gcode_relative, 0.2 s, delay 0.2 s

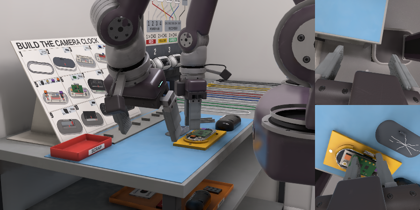R 354 -274 825, 0 0 -100, 52 -85 0, 34. L 336 77 900, -5 -50 -87, -99 11 -1, 94. Base. Camera 71 734 1089, 35 -92 -20, -93 -35 0

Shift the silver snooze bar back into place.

T1 G91 G1 X5.5 Y-0.5 Z-1.4 A0.0 B0.0 C-11.5 S33.9
